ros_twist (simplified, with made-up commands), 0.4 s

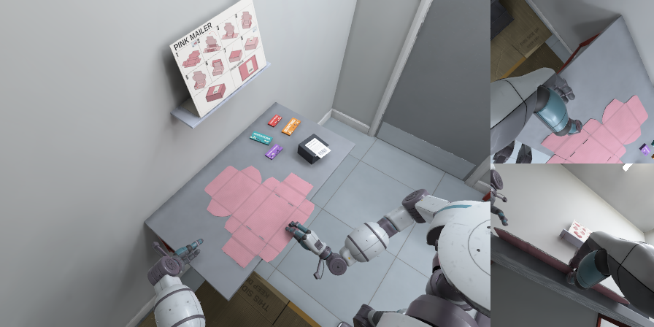R 545 -100 858, 97 -1 -23, 23 -1 97, 0, tips 22 46 153, 30 65 154, 6 66 154. L 794 247 941, -2 -93 -36, -28 -34 90, 56, tips 21 -20 153, 30 -96 154, 6 -96 154. Base. Camera 265 448 2212, 41 -42 -81, -76 -64 -5

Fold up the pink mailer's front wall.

right_twist: {linear: {x: 0.000, y: 0.000, z: 0.000}, angular: {x: 0.00, y: 0.00, z: 0.00}}
right_gripper: {position: 0.000}
right_thumb: {thumb_x: 0.003, thumb_y: 0.022, thumb_z: -0.011}
right_index: {index_x: -0.001, index_y: -0.019, index_z: -0.009}
right_middle: {middle_x: 0.002, middle_y: -0.014, middle_z: -0.006}
left_twist: {linear: {x: 0.000, y: 0.000, z: 0.000}, angular: {x: 0.00, y: 0.00, z: 0.00}}
left_gripper: {position: 0.056}
left_thumb: {thumb_x: 0.000, thumb_y: 0.000, thumb_z: 0.000}
left_index: {index_x: 0.000, index_y: 0.000, index_z: 0.000}
left_middle: {middle_x: 0.000, middle_y: 0.000, middle_z: 0.000}
cmd_vel: {linear: {x: 0.000, y: 0.000}, angular: {z: 0.000}}
